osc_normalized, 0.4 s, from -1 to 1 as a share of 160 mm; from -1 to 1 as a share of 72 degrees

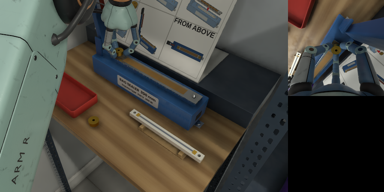R 622 86 101, 3 7 -100, 95 -31 0, 25, tips 0 -20 147, 18 10 147, -19 11 147. Base. Camera 48 -141 517, 70 17 -70, 28 -96 4

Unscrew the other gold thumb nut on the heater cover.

[-0.004, 0.001, 0.002, -0.003, -0.006, 0.096, 0.89, 0.000, 0.055, -0.033, -0.089, -0.056, -0.043, 0.085, -0.048, -0.047, 0.000, 0.000, 0.000]
